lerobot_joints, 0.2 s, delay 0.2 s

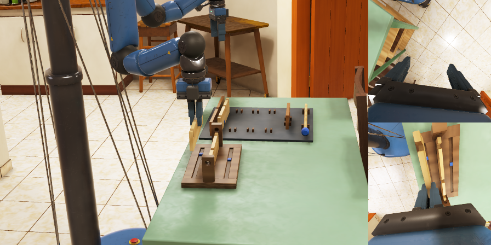R joints 61 -8 120 0 -112 52, 222 -475 146, 0 0 -100, 92 -39 0, 9. L joints 17 26 88 0 -114 -17, 555 358 208, 0 0 -100, 0 100 0, 94. Torso joints 845. Base. Camera -169 -1976 705, 22 92 -34, 97 -25 -6
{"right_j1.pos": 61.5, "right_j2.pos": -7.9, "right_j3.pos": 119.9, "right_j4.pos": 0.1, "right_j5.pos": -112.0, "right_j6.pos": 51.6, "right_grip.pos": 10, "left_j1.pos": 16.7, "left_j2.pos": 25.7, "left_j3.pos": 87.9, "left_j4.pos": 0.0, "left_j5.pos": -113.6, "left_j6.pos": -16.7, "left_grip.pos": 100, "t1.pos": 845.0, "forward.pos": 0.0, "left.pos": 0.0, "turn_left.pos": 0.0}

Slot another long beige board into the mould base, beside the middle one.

{"right_j1.pos": 61.4, "right_j2.pos": -8.6, "right_j3.pos": 114.8, "right_j4.pos": 0.5, "right_j5.pos": -106.9, "right_j6.pos": 51.8, "right_grip.pos": 0, "left_j1.pos": 16.7, "left_j2.pos": 25.7, "left_j3.pos": 87.9, "left_j4.pos": 0.0, "left_j5.pos": -113.6, "left_j6.pos": -16.7, "left_grip.pos": 100, "t1.pos": 845.0, "forward.pos": 0.0, "left.pos": -0.1, "turn_left.pos": 0.0}
